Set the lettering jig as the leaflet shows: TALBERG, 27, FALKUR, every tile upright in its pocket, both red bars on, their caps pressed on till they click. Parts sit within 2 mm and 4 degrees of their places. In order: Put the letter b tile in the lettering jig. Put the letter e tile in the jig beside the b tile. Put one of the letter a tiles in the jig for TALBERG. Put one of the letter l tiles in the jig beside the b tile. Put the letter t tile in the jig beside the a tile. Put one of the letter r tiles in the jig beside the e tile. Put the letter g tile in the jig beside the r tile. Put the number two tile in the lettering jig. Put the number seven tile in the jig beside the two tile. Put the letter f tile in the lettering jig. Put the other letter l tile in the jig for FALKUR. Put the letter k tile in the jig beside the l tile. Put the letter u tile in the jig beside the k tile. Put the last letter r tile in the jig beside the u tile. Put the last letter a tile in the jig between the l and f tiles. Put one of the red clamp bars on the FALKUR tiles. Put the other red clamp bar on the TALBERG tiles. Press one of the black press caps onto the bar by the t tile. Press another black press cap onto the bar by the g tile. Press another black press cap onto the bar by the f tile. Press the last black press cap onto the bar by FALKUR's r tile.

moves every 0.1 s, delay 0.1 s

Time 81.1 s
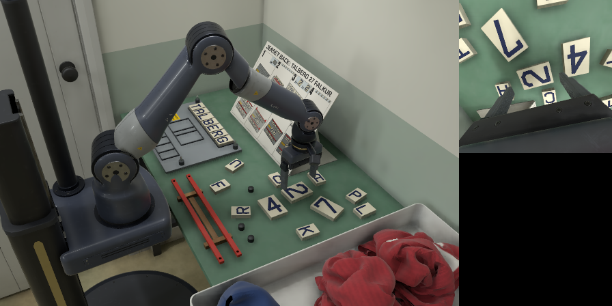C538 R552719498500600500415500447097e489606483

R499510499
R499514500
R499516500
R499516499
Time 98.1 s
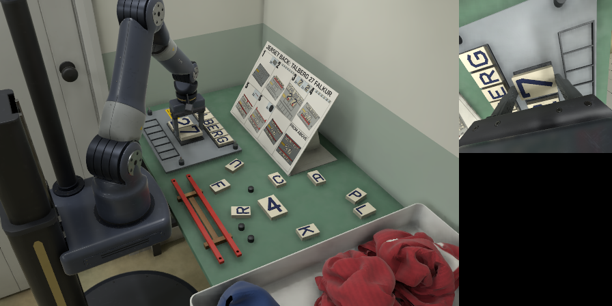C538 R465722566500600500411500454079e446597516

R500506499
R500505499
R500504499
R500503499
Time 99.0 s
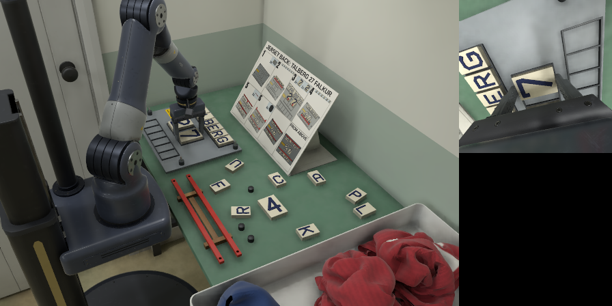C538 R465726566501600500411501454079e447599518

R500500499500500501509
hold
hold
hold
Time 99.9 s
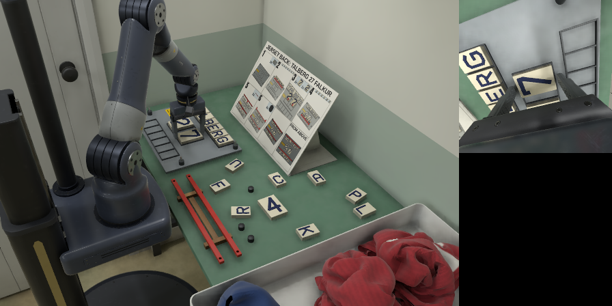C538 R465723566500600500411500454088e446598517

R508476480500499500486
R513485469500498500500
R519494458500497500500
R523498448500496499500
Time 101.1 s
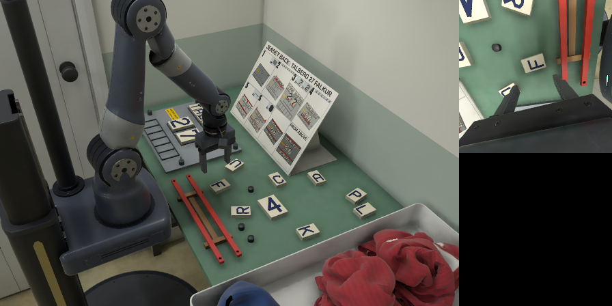C538 R491715508500600501417501444072e452586484

R506510487499499500500
R502508495
R500506499
R500503500
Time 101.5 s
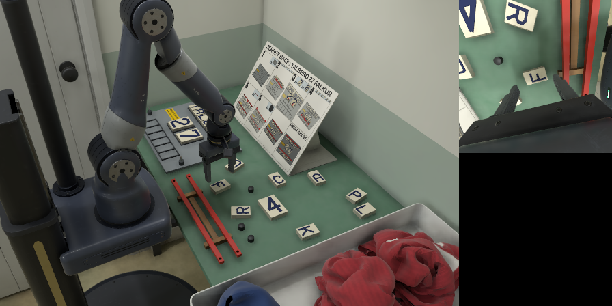C538 R493719504500600500418500443072e456587483

hold
hold
hold
R500504499
R500510499
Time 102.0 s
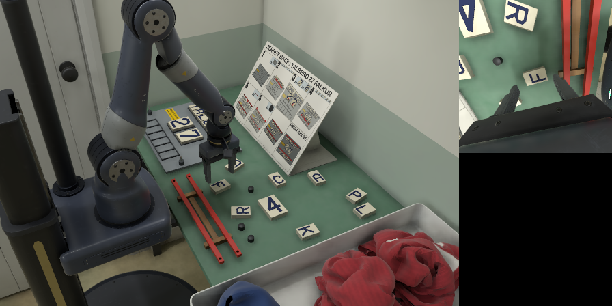C538 R493719504500600500418500443072e456587483

R501515499
R501516500
R500515500
R499513499500500500492
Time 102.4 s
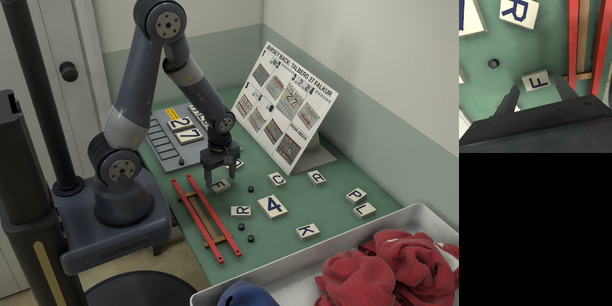C538 R494726504500600500418500443072e462590486

R500508499
R500504499500500499482
R500501500
hold
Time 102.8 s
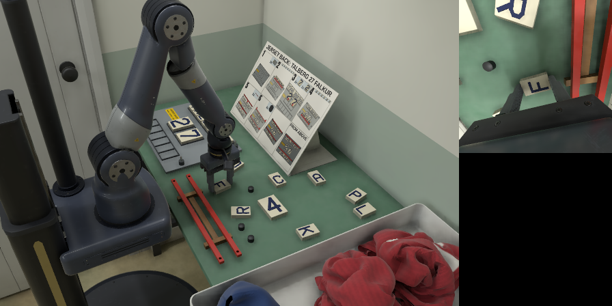C538 R494729504501600500418501443056e466592489

hold
R500499499
R500494499500500500490
R499486500
R496474505
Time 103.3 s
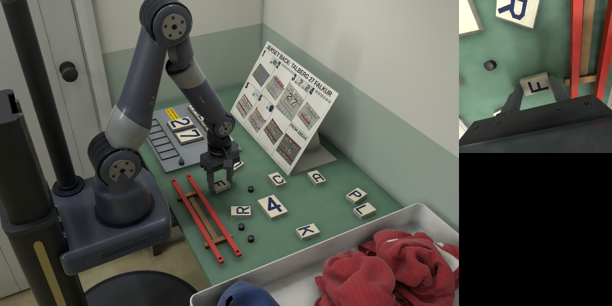C538 R493728504501600500418500443055e465592488

R491466510
R484470519500501501500
R477479529
R470489539501502500500
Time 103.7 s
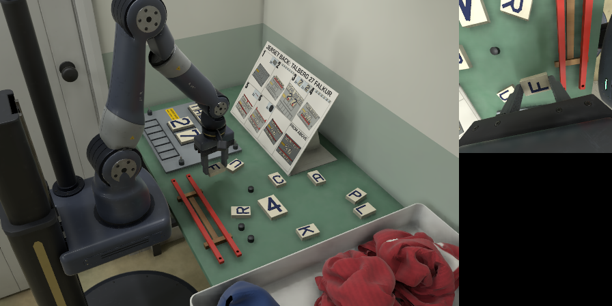C538 R488715510500600500417500444055e452586483

R464496545501502500500
R461500547500502501500
R461501548500503501500
R462500549501503501500
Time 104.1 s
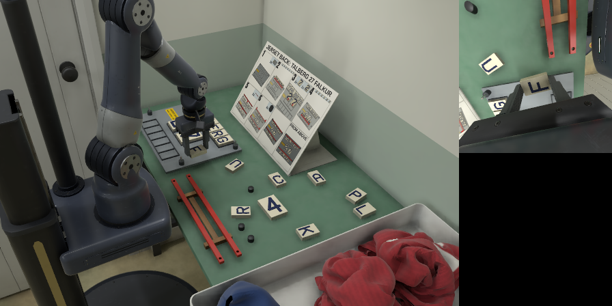C538 R472713530501600499416500446055e444585489

R461500549501502501500
R461500548501502501500
R460501550501502501500
R461501549501502501500
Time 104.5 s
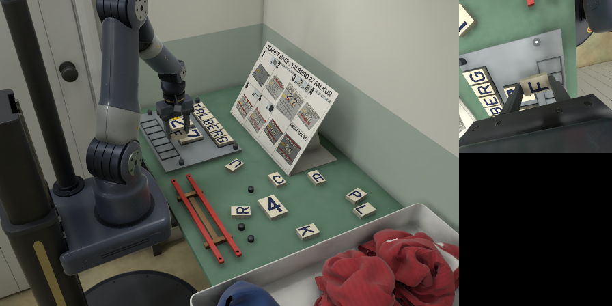C538 R455713551501600500414501449055e439588499

R462500549500503501500
R462500548500503501500
R463501547501502500500
R468505540501502500500
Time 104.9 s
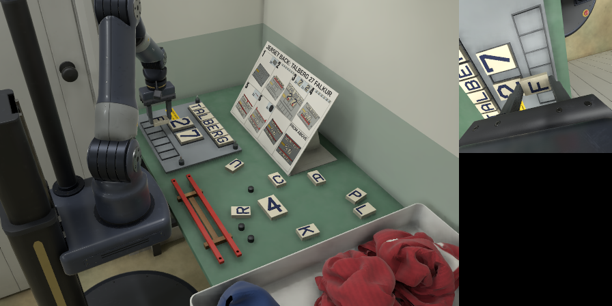C538 R438713573500600500412500452055e433593512

R473509533
R483514523501501501500
R490517513
R496514506
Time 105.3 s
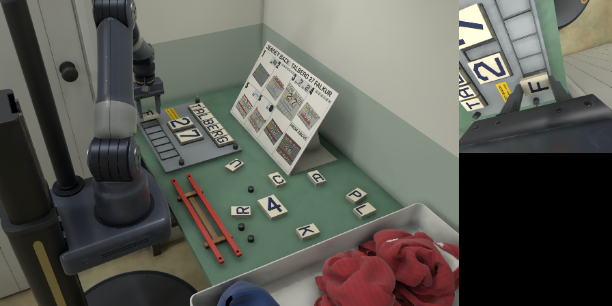C538 R428718586500600500411500454055e428600523

R499509501500500500500
hold
hold
hold
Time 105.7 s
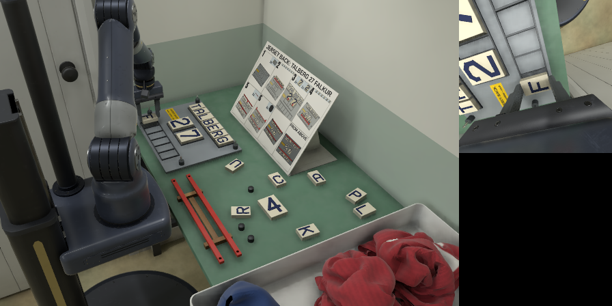C538 R427721587500600500411500454055e427603526

R500503499
R500506499
R501507498
R501506498
R500505499
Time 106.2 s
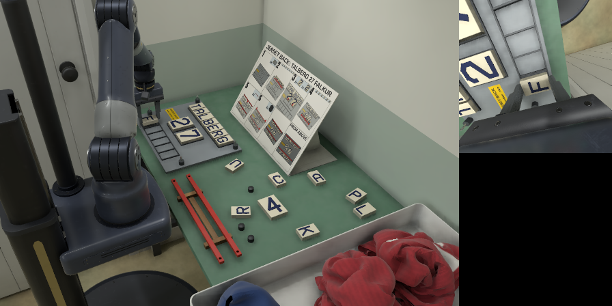C538 R427724587500600500411500454055e427604527

R500504499
R500503499
R500502499
hold
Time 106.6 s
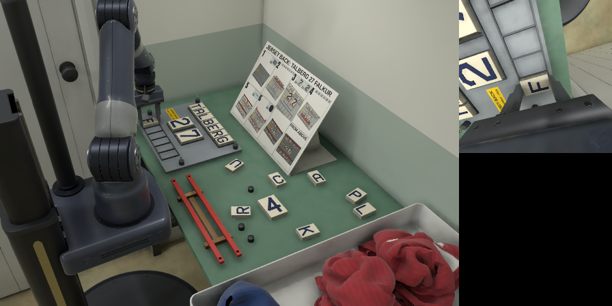C538 R427726587500600500411500454055e427605529

hold
R500500499500500500514
R500500499500500500509
hold
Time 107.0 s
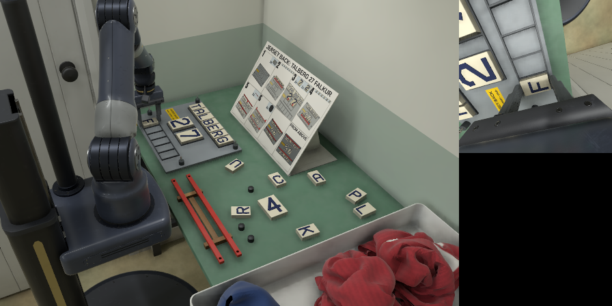C538 R427726586500600500411500454064e427605529

hold
hold
hold
R501495500
R500489500
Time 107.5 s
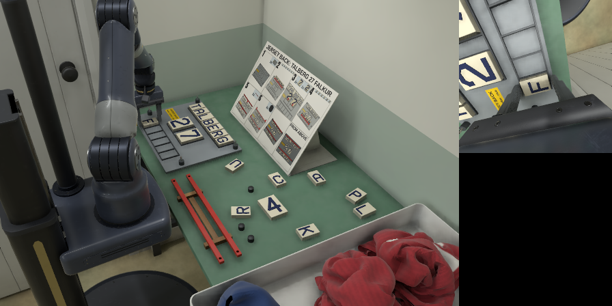C538 R427726587500600500411500454064e427605529

R502482497500500500508
R507475493
R515477487
R524486479
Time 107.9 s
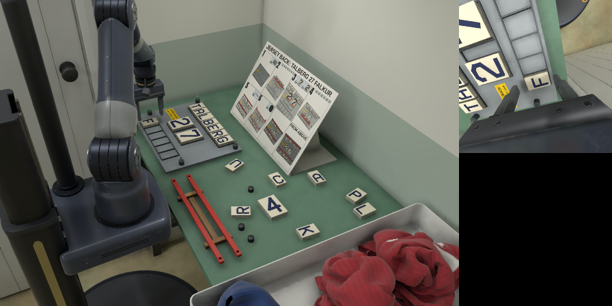C538 R429717585500600500411500454072e428601524

R535494471
R543498466
R547499462
R548500462
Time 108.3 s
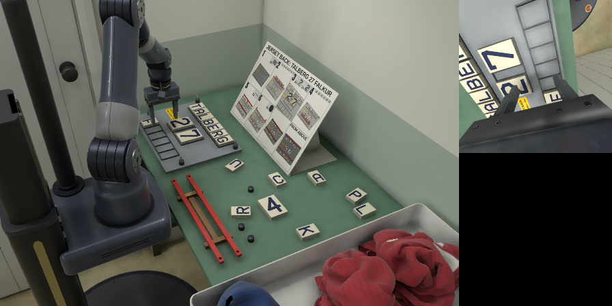C538 R445715572500600500411500454072e435595516

R550500461
R550499462500499499500
R551499462
R550500463
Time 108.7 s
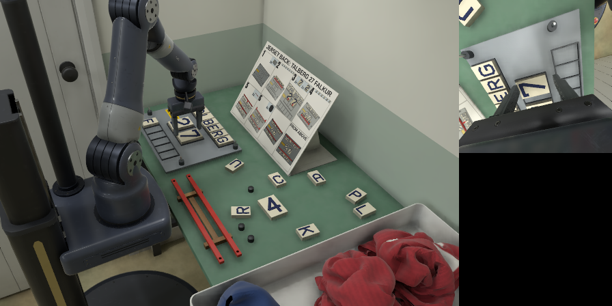C538 R468715555500600500411500453072e444592507

R551500463
R552499464500499500500
R552499464
R552500465
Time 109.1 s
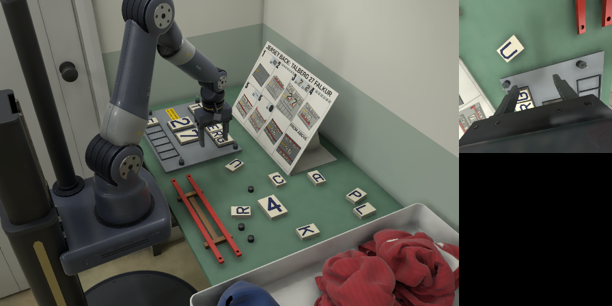C538 R490715540499600501412500453072e454591499

R553500465
R553500465
R553500466
R554500467500499499500
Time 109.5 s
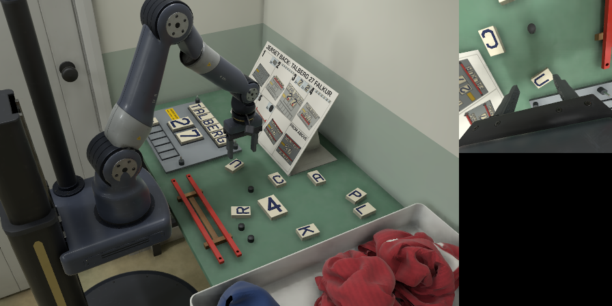C538 R513715525499600501412500453072e465593494

R555500467
R554499468
R555499468
R554500469
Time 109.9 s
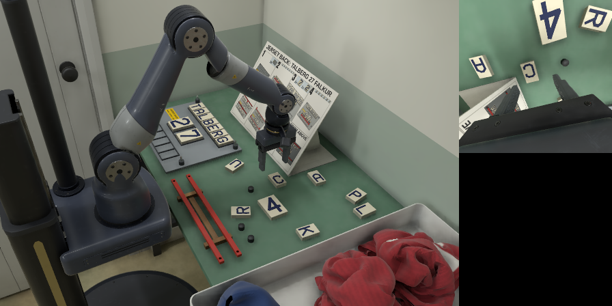C538 R537715510499600501412500452072e477598488

R555500469
R554499469500499499500
R554499469
R554500470
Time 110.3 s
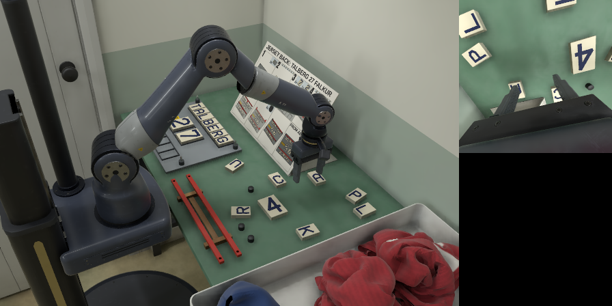C538 R561715497500600501413500451072e491608483

R555500471
R555500471499499499500
R550500474
R542500479
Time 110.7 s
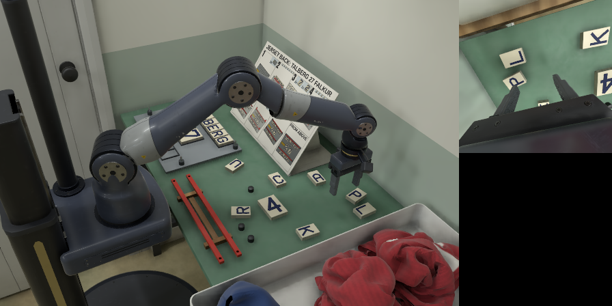C538 R585715484500600500413500451072e505624477

R532502484
R521506490
R511508495
R503508499
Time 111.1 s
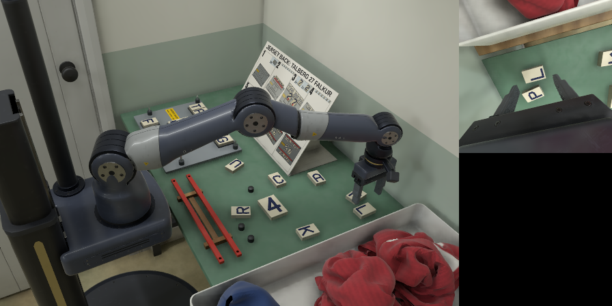C538 R598717478500600500413500451072e514642474

R500505500
hold
hold
hold
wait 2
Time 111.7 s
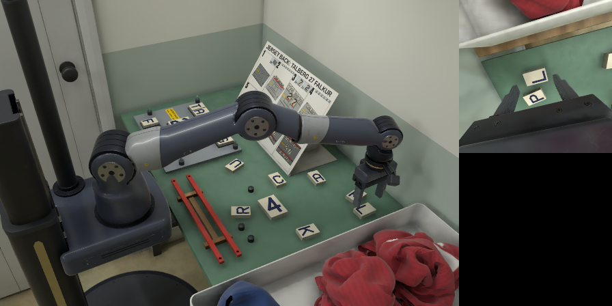C538 R598719478500600500413500451072e515644474

R498499501
hold
hold
hold
R499504500
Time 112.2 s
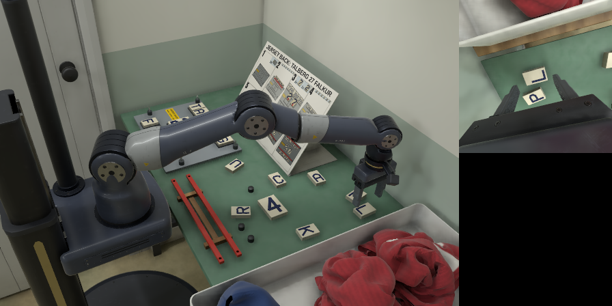C538 R598719479500600500413500451072e515644474

R499509500
R499514500
R499517500
R499515500
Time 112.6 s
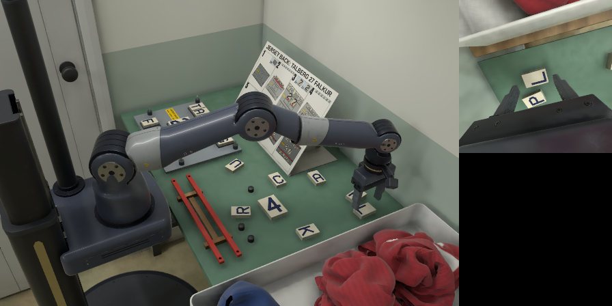C538 R598723479500600500413500451072e515646474

R500512500501501500492
R499508500
R499504500500500500477
hold
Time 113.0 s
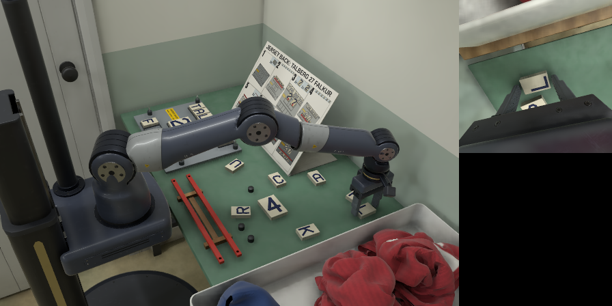C538 R598729479500600501413500452064e516649474

hold
hold
R499498499
R499493499500500500490
R498485500
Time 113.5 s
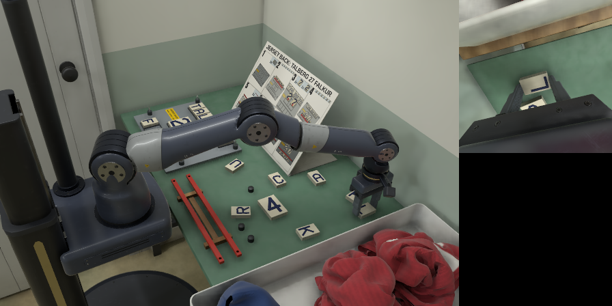C538 R598729479500600500413500451055e516649474

R494474503
R488466506
R478469512
R468477518
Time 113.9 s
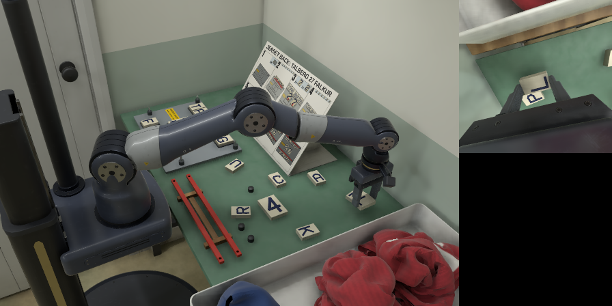C538 R596719480500600500413500451055e513640474

R457487524
R450494528
R447498529500501500500
R445499529
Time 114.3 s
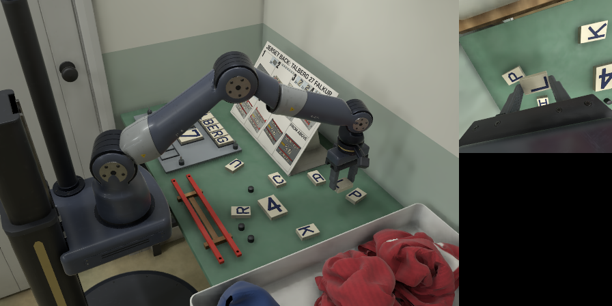C538 R578713490501600500413501451055e502619479

R445499529
R446500530
R445500531500501501500
R446499530
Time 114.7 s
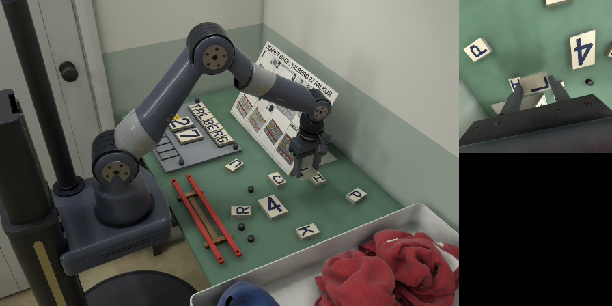C538 R554713503501600500412501452055e487605485

R446499529
R446499529
R445499530
R446499529
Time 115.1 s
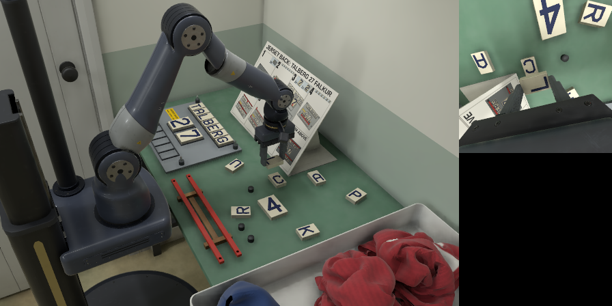C538 R530713516501600500412501452055e474597490

R446499530500501501500
R446500530
R446500530
R446499530
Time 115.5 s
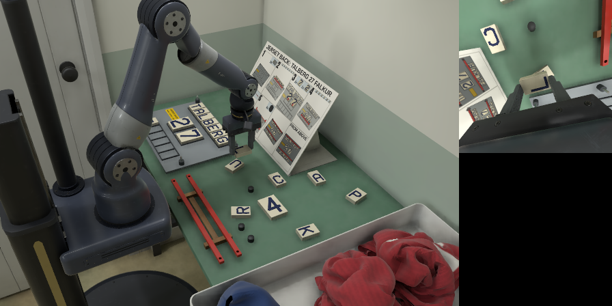C538 R507713530501600500412500453055e462592494

R446499530
R446500530
R447499530
R446499531500501501500
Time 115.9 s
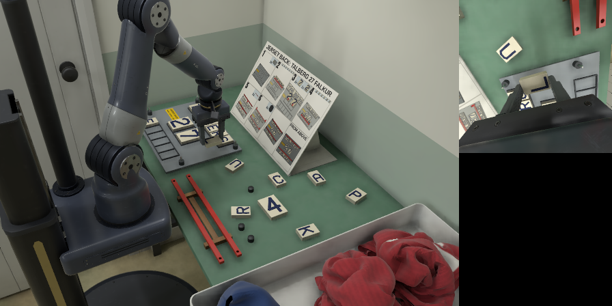C538 R483713543501600500412501453055e450590499

R447499530
R448500530
R448500530
R448500530
